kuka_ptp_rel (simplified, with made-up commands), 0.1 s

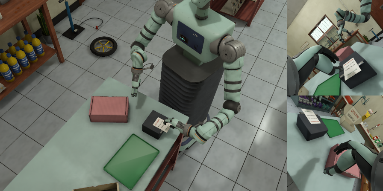R joints 32 17 -28 117 64 -119 59, 430 -57 943, -6 -3 -100, 86 50 -7, 60, tips 13 3 104, 18 76 105, 4 75 105. L joints 17 30 5 90 127 -96 -36, 451 223 933, 10 -57 -82, -29 77 -57, 20, tips 13 -22 104, 18 -54 105, 3 -56 105. Torso joints 298. Base. Camera 1059 655 2180, -41 -43 -80, -73 68 2

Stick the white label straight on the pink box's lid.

R: GRIP(59.8)
L: PTP_REL {A1 -1.19, A2 0.14, A3 1.30, A4 -0.19, A5 2.10, A6 -0.89, A7 -2.22}
L: GRIP(22.2)
